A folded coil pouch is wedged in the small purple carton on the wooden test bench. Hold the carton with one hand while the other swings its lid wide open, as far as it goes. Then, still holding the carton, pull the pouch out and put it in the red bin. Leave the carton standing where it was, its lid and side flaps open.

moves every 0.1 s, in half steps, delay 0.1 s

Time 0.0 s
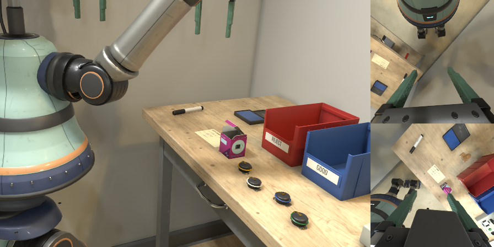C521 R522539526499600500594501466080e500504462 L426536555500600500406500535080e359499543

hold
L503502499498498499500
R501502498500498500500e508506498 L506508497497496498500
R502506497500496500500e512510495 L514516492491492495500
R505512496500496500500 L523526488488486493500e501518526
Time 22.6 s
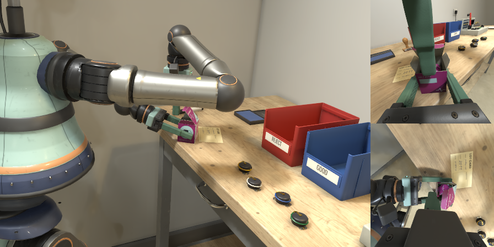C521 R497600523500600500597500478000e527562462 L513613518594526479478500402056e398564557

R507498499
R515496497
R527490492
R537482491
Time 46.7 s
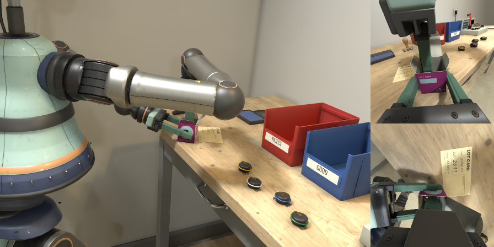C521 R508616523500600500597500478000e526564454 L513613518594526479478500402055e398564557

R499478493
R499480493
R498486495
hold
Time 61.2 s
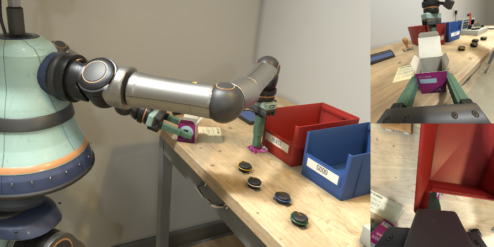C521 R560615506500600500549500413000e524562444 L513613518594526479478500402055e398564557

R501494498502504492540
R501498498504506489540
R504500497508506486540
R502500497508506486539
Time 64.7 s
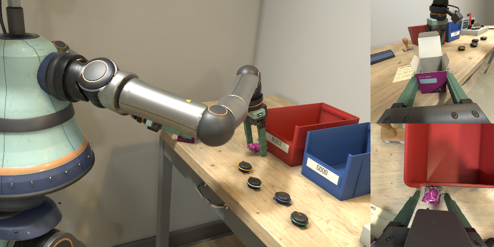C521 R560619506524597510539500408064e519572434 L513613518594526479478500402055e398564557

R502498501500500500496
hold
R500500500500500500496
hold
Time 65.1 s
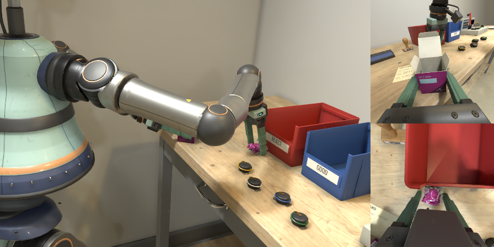C521 R561619506524597510539500408053e519572434 L513613518594526479478500402055e398564557

R500500500500500500496
hold
R500500500500500500496
hold
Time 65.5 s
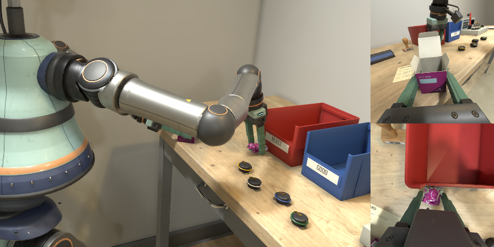C521 R560619506524597510539500408045e519572434 L513613518594526479478500402055e398564557

R500500500500500500496
hold
R500500500500500500496
hold
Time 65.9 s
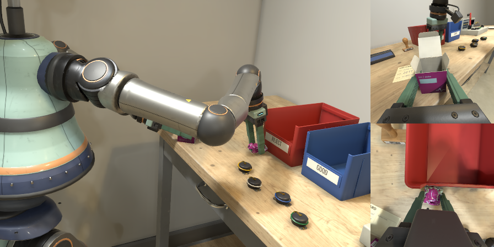C521 R560619506524597510539500408037e519572434 L513613518594526479478500402055e398564557

R500500500500500500496
hold
R500500500500500500496
hold
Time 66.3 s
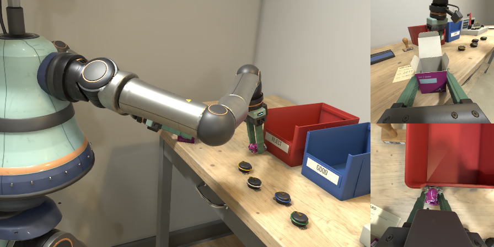C521 R560619506524597510539500408029e519572434 L513613518594526479478500402055e398564557

R500500500500500500496
hold
R500500500500500500496
hold
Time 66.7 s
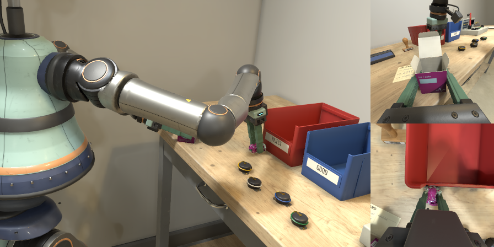C521 R560619506524597510539500408021e519572434 L513613518594526479478500402055e398564557

R500500500500500500496
hold
R500500500500500500496
hold
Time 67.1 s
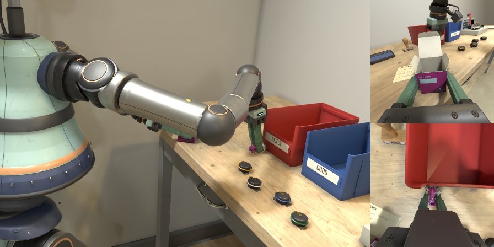C521 R560619506524597510539500408014e519572434 L513613518594526479478500402055e398564557

R500500500500500500496
hold
R500500500500500500497
hold
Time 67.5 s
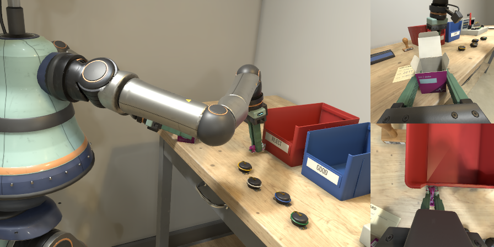C521 R560619506524597510539500408006e519572434 L513613518594526479478500402055e398564557

R500500500500500500497
hold
hold
hold
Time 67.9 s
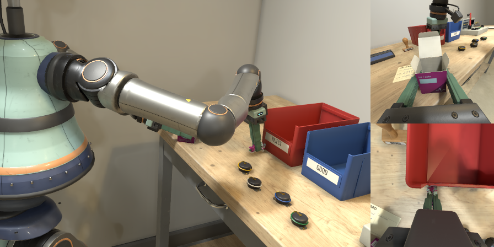C521 R560618506524596510539500408002e519572434 L513613518594526479478500402055e398564557

hold
R501502498499500502506
hold
R500502500500500500506
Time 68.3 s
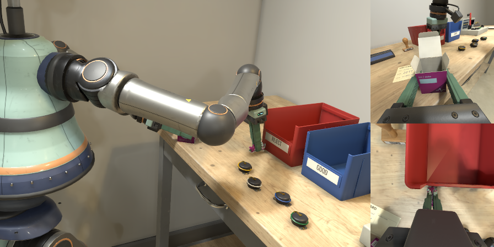C521 R561619506524597510539500408003e519572434 L513613518594526479478500402055e398564557

hold
hold
hold
hold
hold
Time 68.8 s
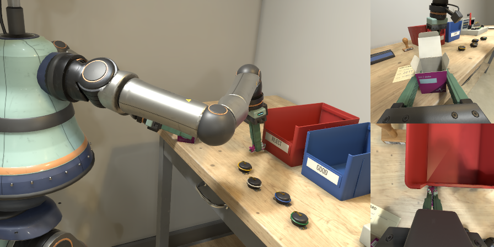C521 R560619506524597510539500408003e519572434 L513613518594526479478500402055e398564557

hold
hold
hold
hold
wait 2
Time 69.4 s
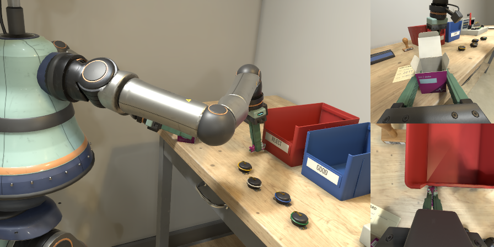C521 R560619506524597510539500408003e519572434 L513613518594526479478500402055e398564557

hold
hold
hold
hold
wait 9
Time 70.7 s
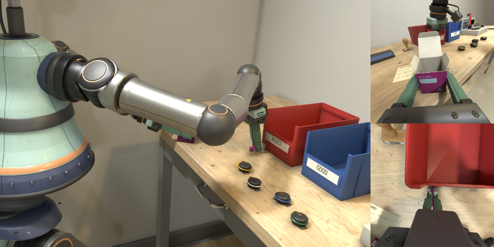C521 R560619506524597510539500408003e519572434 L513613518594526479478500402055e398564557

hold
hold
hold
hold
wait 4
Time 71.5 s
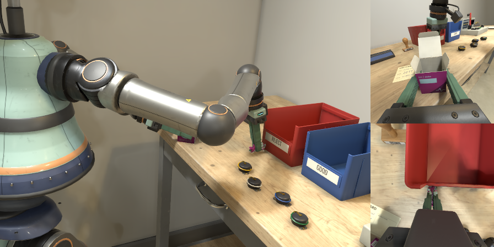C521 R560619506524597510539500408003e519572434 L513613518594526479478500402055e398564557

hold
hold
hold
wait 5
R498496499
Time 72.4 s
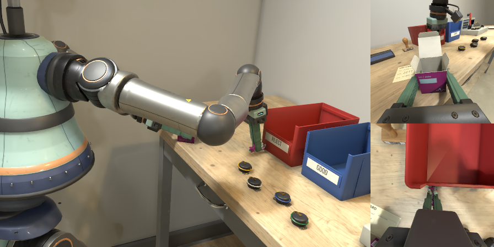C521 R560619506524597510539500408003e519572434 L513613518594526479478500402055e398564557

R497486498
R497472496
R498458495
R502446488
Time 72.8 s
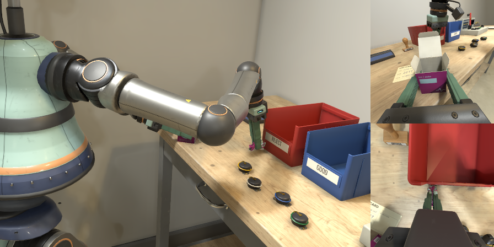C521 R560616505524597510539500408003e519572434 L513613518594526479478500402055e398564557

R509438480
R518432471
R526432466499500502500
R535442471497500505500
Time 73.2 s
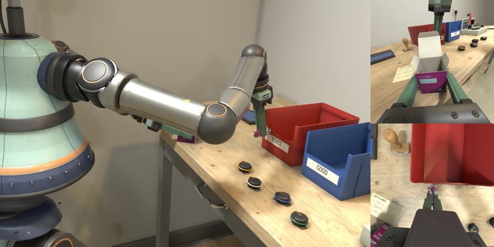C521 R562602501524597510539500408003e519571435 L513613518594526479478500402055e398564557

R544454483494500510500
R556474499491500516500
R563492510490498522500
R563510515490498522500
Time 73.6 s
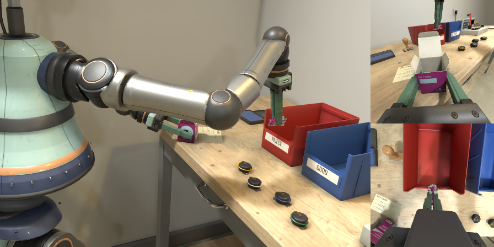C521 R571592497516599507539500408003e523563441 L513613518594526479478500402055e398564557

R557522516491498520500
R547538515493498512500
R536556513497500505500e506486559
R527566509e504500537
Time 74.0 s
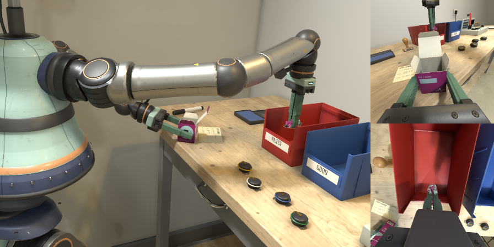C521 R584597501500600500541500409003e526551460 L513613518594526479478500402055e398564557

R521566507500500500500
R511558504
R505544503
R502530501
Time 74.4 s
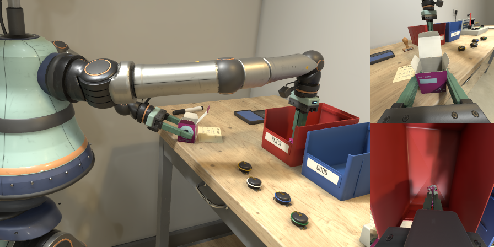C521 R588611502499600499541500409003e527553467 L513613518594526479478500402055e398564557

R500518500
R500508500
hold
hold
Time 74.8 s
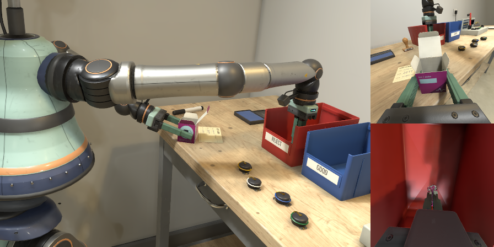C521 R588615503500600500541500409003e527554467 L513613518594526479478500402055e398564557

hold
hold
hold
hold
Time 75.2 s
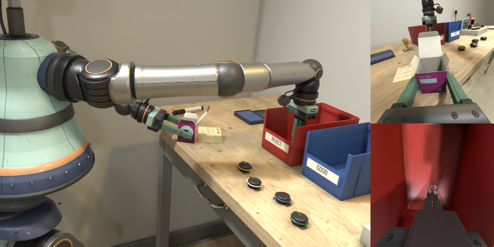C521 R588615503500600500541500409003e527554467 L513613518594526479478500402055e398564557

hold
hold
hold
hold
